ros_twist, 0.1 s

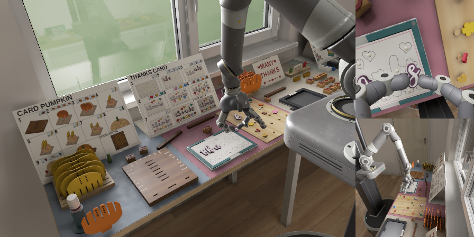R 480 53 57, -2 -9 -100, -28 -96 9, 11, tips 0 -20 158, 30 106 170, 0 15 160, -30 106 171. Base. Camera -277 681 701, 78 -37 -51, -48 -87 -10

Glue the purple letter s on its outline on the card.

twist: {linear: {x: -0.013, y: 0.005, z: -0.098}, angular: {x: 0.00, y: 0.00, z: 0.00}}
gripper: {position: 0.000}
thumb: {thumb_x: 0.000, thumb_y: 0.000, thumb_z: 0.000}
index: {index_x: 0.000, index_y: 0.000, index_z: 0.000}
middle: {middle_x: 0.000, middle_y: 0.000, middle_z: 0.000}
ring: {ring_x: 0.000, ring_y: 0.000, ring_z: 0.000}
cmd_vel: {linear: {x: 0.000, y: 0.000}, angular: {z: 0.00}}
